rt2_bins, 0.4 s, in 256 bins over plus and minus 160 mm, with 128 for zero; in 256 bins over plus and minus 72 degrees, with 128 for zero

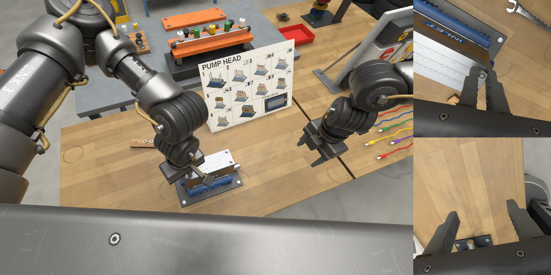R 398 -310 184, 0 1 -100, -92 -39 -1, 68. L 305 76 180, 0 0 -100, -62 78 0, 12. Base. Head 3 60. Camera 116 3 750, 50 2 -87, 5 -100 0

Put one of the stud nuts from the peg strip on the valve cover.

0 128 128 128 128 128 128 98 128 128 128 128 128 63 204 128 128 128 128 128
